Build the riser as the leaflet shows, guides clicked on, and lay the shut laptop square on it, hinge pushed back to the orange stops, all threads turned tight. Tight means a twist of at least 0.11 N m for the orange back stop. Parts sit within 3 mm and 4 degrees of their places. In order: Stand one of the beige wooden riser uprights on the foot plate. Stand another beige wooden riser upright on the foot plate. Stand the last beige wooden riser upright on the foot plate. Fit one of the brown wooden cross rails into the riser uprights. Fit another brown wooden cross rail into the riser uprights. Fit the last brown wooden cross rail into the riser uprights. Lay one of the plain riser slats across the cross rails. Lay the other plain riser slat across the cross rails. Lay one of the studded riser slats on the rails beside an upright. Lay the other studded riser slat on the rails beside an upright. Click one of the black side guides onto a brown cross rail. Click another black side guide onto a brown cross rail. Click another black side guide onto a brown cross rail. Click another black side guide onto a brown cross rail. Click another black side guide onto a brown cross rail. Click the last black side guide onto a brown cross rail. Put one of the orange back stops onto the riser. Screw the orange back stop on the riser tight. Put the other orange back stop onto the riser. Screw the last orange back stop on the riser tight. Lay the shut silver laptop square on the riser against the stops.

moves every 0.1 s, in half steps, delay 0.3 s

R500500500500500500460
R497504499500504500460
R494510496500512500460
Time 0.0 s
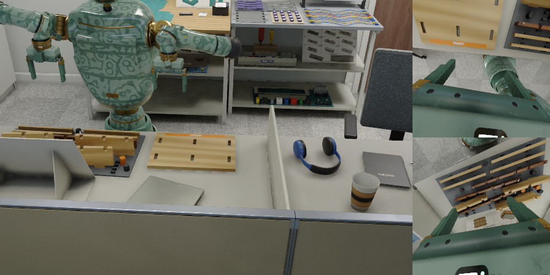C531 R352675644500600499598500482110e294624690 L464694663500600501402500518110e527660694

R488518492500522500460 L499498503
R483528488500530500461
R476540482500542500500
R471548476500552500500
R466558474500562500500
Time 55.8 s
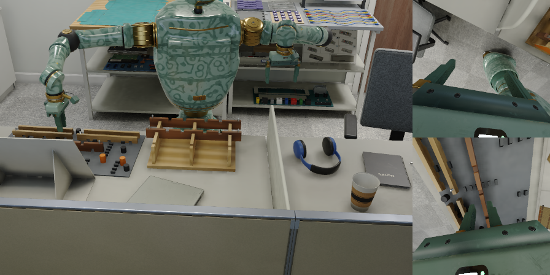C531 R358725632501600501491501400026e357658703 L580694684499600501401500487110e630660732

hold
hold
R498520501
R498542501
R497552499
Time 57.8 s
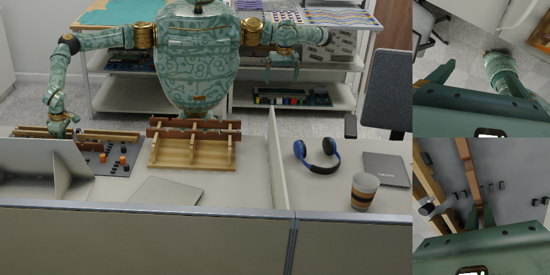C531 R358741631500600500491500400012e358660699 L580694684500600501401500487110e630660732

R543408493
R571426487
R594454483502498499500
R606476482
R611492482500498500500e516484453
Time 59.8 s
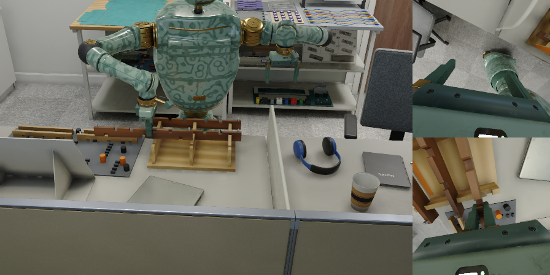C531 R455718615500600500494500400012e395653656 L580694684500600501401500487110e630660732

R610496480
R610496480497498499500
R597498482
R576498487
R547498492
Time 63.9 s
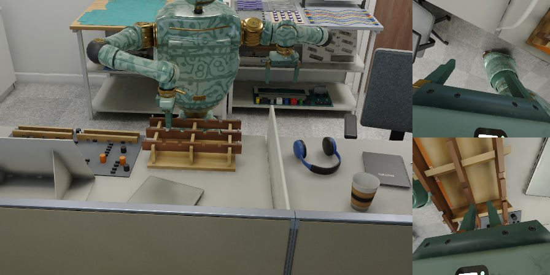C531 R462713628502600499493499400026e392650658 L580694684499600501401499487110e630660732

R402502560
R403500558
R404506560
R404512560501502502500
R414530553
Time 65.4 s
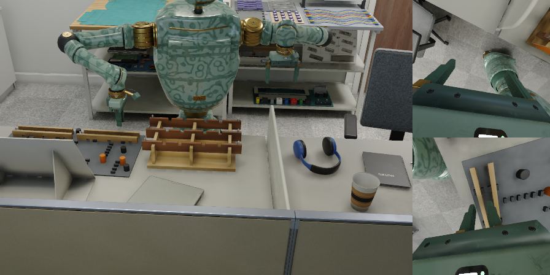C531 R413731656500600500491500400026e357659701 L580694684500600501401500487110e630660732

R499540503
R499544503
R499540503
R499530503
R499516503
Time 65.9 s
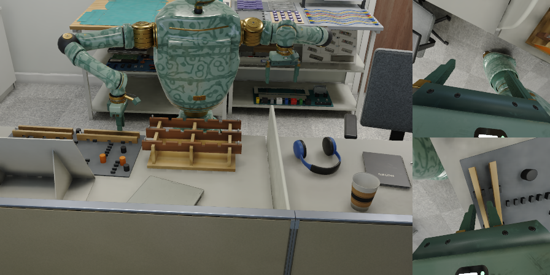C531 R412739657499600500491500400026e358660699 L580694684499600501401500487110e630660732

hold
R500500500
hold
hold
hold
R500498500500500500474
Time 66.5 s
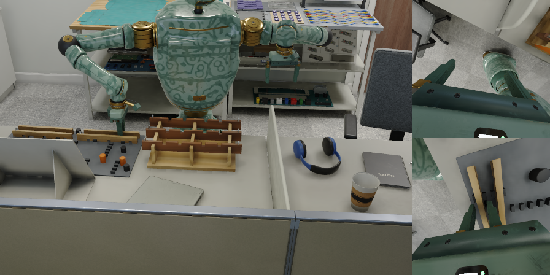C531 R412743657500600500491500400026e359661698 L580694684499600501401500487110e630660732

hold
hold
hold
R500484500
R500460500
R500430500
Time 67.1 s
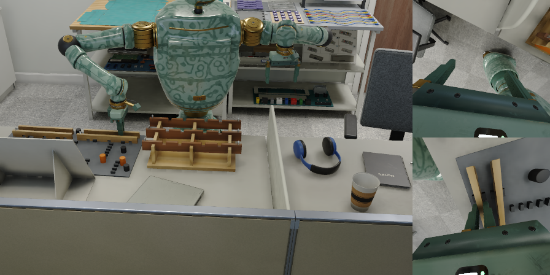C531 R412743657500600500491500400011e359661698 L580694684499600501401500487110e630660732

R500406500
R505392497500504500500
R515390495502508499500
R535408486502516499500e512470459
R564436473503532501500
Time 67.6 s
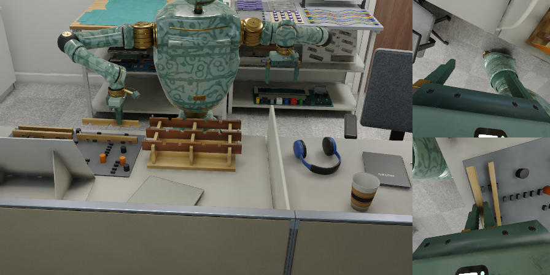C531 R413723657500600499490499400011e357658703 L580694684500600501401500487110e630660732

R586462463501544502500
R600486458500548500500
R602498458500550500500
R603502457500552500500
R605502456497552499500
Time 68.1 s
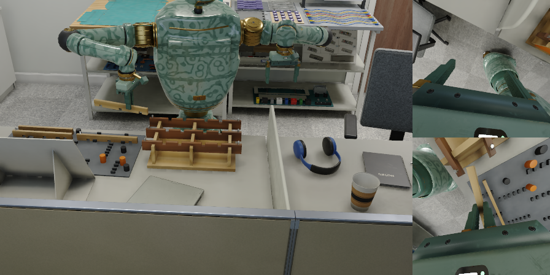C531 R430708649500600501461500408011e366650683 L580694684500600501401500487110e630660732

R605502456497552499500
R604504454497552499500
R604504454497552499500
R605502456497552499500
R605502456497552499500
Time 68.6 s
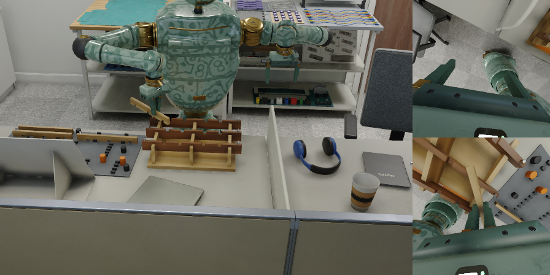C531 R458709638500600501423500437011e389650659 L580694684500600501401500487110e630660732

R605504456499552498500
R604502454497552499500
R597502457497550499500
R586504463497544499500
R564514473497532499500
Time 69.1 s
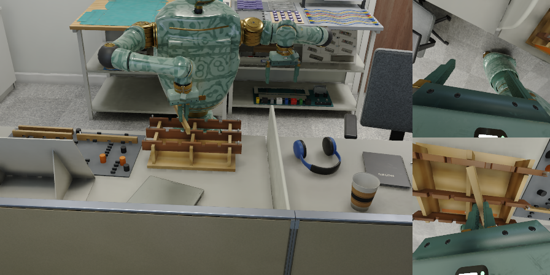C531 R486710626500600501402500480011e417653648 L580694684500600501401500487110e630660732

R536530483497518499500
R515530493499508498500
R503516497499504498500
hold
hold
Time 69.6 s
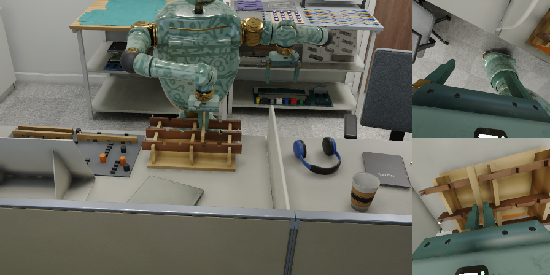C531 R501714620501600500400501505011e432657646 L580694684500600501401500487110e630660732

R500510500
R500522500
R500524500
R500520500
R500518500
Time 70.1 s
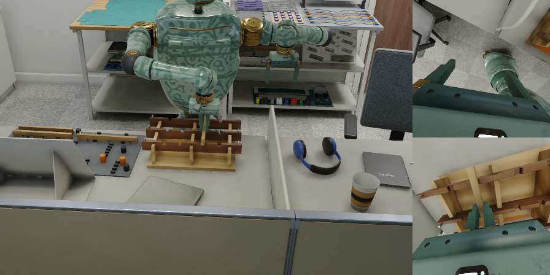C531 R501717620501600500400501506011e432659646 L580694684499600501401500487110e630660732

R501518502
R501520502
R500520500
hold
hold
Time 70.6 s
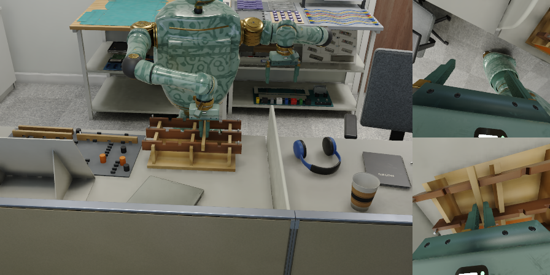C531 R501723620501600500400501505011e433662646 L580694684499600501401500487110e630660732

R500510500500500500500
hold
R500510500500500500515
hold
hold
hold
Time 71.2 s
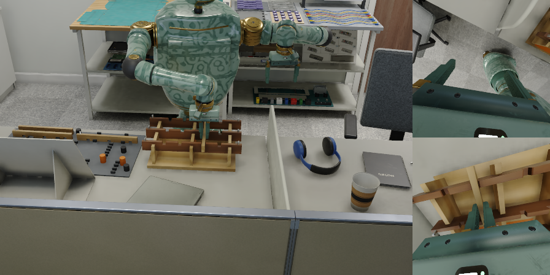C531 R501723620501600500400501505019e433663646 L580694685499600501401500487110e630660732

R498492501
R498472501
R494452501500498500500
R469442510500490500500
R440446519500484500500
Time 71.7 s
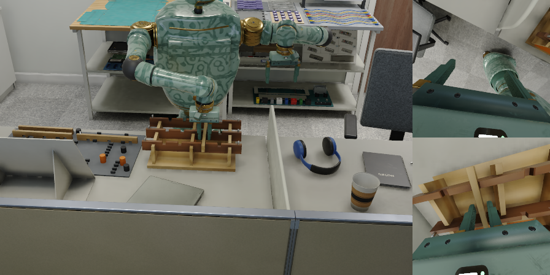C531 R501722620501600500400501505026e433662646 L580694684499600501401500487110e630660732

R414468524500478500500
R401492528502474499500
R395504531503470501500
R393504531503470501500
R394504533503472501500
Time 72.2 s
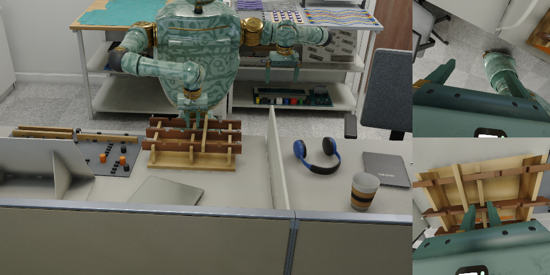C531 R485712624502600500401502490026e415655648 L580694684499600501401499487110e630660732

R394504533501472502500
R393504531501470502500
R393504531503470501500
R393504531502472499500
R393504531500472500500
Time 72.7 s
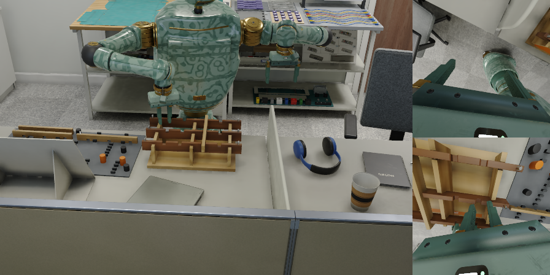C531 R457713632501600500407501463026e389654659 L580694684499600501401499487110e630660732

R393504531501470502500
R395504531503470501500
R395504531503470501500
R394504533501472502500
R395504531500472500500
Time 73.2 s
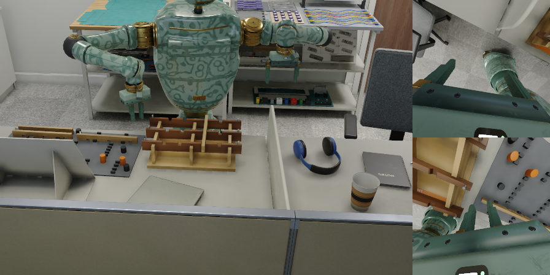C531 R429714639501600500420501440026e368654680 L580694684499600501401499487110e630660732

R395504531500470500500
R393506531501470502500
R393504530501472502500
R394504529501472502500
R394504529501470502500
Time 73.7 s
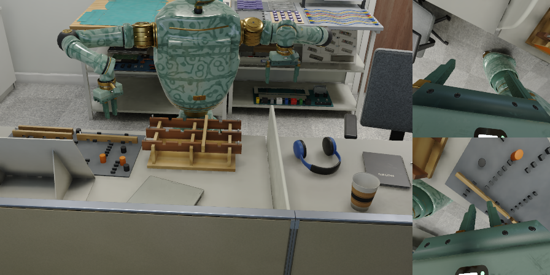C531 R401716647501600500439501421026e356657705 L580694684499600501401499487110e630660732

R393506531500470500500e494514573
R393504531500472500500e497514565
R393504530501472502500e501510555
R394504529499472503500
R395504531501472502500
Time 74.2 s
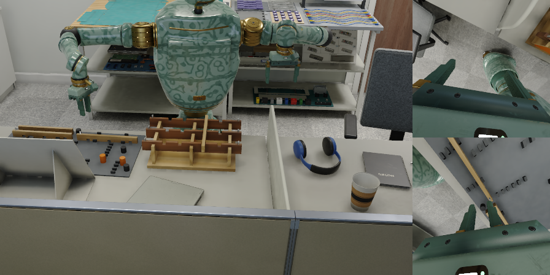C531 R373717655501600500462501408026e354661726 L580694684499600501401500487110e630660732

R395508531501472502500
R408530525500474500500e502502519
R426554521498480501500e501510506
R456560514499488503500e500510500
R483550506e499508494
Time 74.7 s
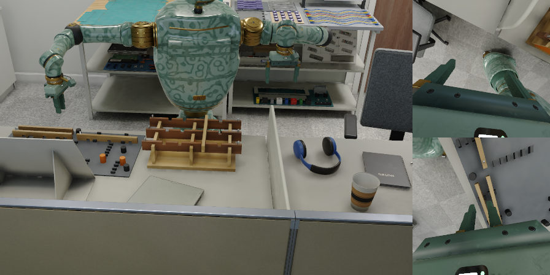C531 R346720662501600500486500401026e355661734 L580694684499600501401500487110e630660732

R496530502
hold
R500500500500500500500
hold
hold
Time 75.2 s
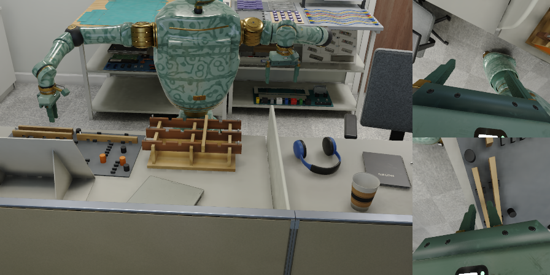C531 R340731664500600500492500400026e355662734 L580694684499600501401500487110e630660732

hold
hold
R500514500
R497532499
R497542499
R497546499
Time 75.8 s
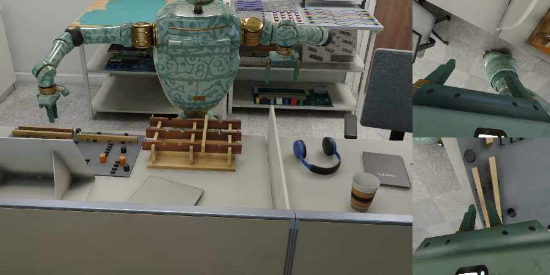C531 R340731664500600500492500400026e355662734 L580694684499600501401500487110e630660732

R500540500
R500530500
R501516502
hold
hold
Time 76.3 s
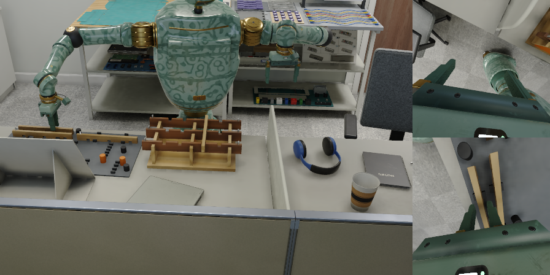C531 R340742663500600500492500400026e354663730 L580694684499600501401500487110e630660732

hold
R500498500500500500474
hold
R500500500
hold
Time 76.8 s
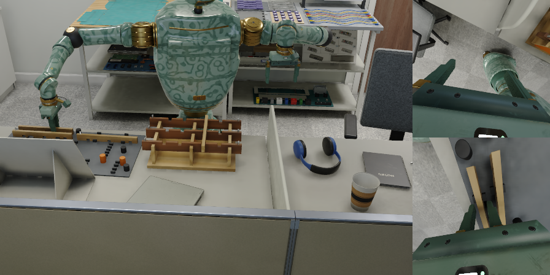C531 R340743663500600500492500400026e354663730 L580694684500600501401500487110e630660732

R500496500
R500474500e501504511
R500448500e504500518
R500420500e503492516
R504402498500502500500e501486513
R517396494500506500500e501484511
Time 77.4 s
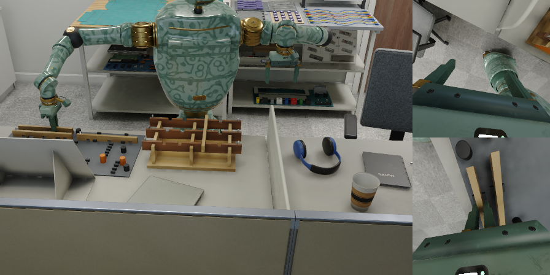C531 R340739663500600500491500400011e355663732 L580694684500600501401500487110e630660732

R537404490503512501500e499486498
R566430481503522501500e498492486
R589460472502528499500
R601482467502530499500
R604494468500532500500
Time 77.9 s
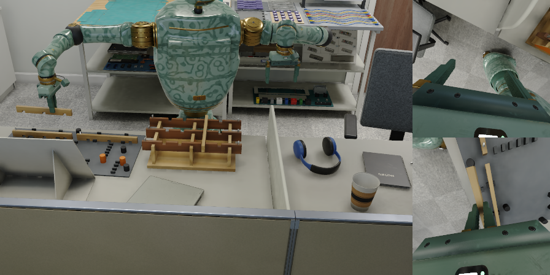C531 R345715662499600500485500401011e354660734 L580694684500600501401500487110e630660732

R607498469500534500500
R607500469499534498500
R606500467499534498500
R607498469499534498500
R607498469500534500500
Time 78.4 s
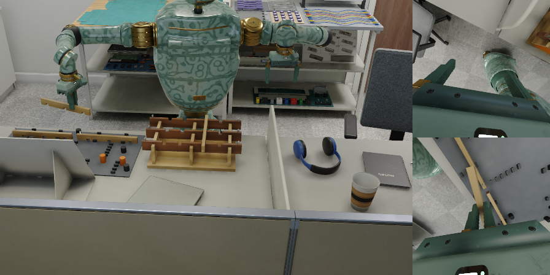C531 R372711653499600501457500410011e354659722 L580694684500600501401500487110e630660732

R607500469500532500500
R607500469499532498500
R607498469499534498500e529482410
R606498467499534498500
R606498467500534500500
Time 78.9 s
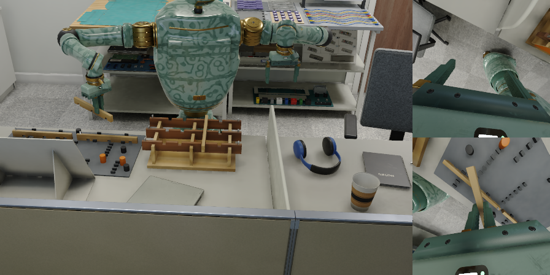C531 R403711644500600500429500429011e357656701 L580694684500600501401500487110e630660732

R607500469500534500500
R606498467499534498500
R606498467499534498500
R606500467499534498500
R608500468500532500500
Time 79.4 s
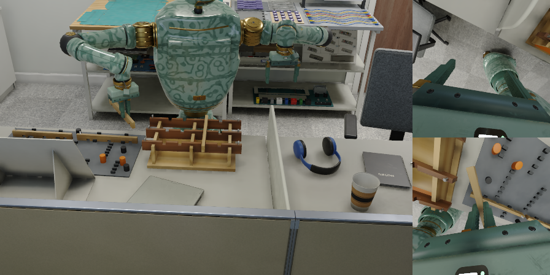C531 R428711636500600501412500452011e371653676 L580694684500600501401500487110e630660732

R608498468500532500500e587498431
R606498467497534499500
R604500468497534499500
R600502469497532499500
R592504471497528499500
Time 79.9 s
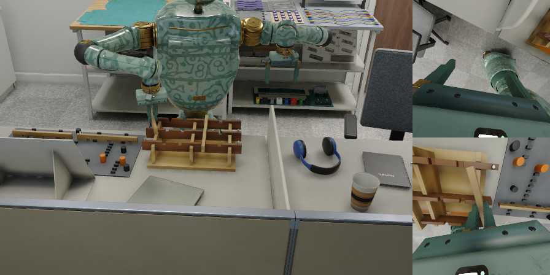C531 R456711628500600501402501481011e392654657 L580694684500600501401500487110e630660732

R564518481499520498500
R532532492499510498500
R510526498
hold
hold
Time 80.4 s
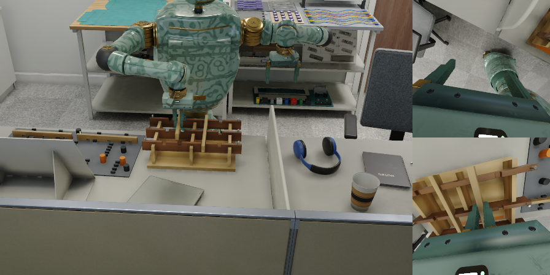C531 R478713621501600500400501505011e410657649 L580694684499600501401500487110e630660732

hold
R500508500501500502500
R502518499
R502522499
R500520500
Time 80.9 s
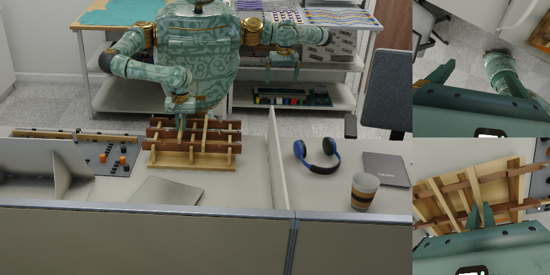C531 R479716621501600500400501505011e411658649 L580694684499600501401500487110e630660732

R498518501
R498518501
R501518502
R501516502
R500508500
